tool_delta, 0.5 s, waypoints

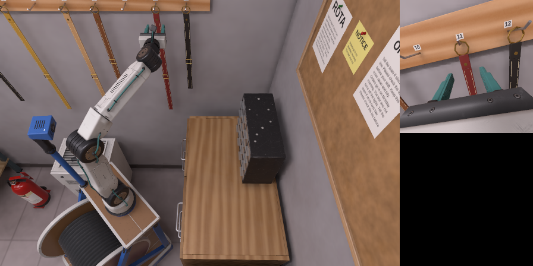R -208 664 1053, 2 0 100, 100 0 -2, 60. Camera 1300, -1 82 57, 100 1 0

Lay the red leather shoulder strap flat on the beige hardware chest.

R510499557500500500460
